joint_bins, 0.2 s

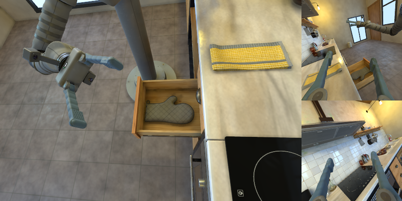R joints -14 55 33 125 11 -27 -99, 544 -535 708, 94 -12 31, -1 -95 -32, 124. L joints 0 28 11 139 -103 82 -84, 378 112 554, 27 -96 -7, -89 -22 -41, 124. Camera 755 -553 976, -37 23 -90, 77 62 -16

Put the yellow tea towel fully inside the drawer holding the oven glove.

154 117 97 114 86 159 154 255 128 128 128 128 128 128 128 255
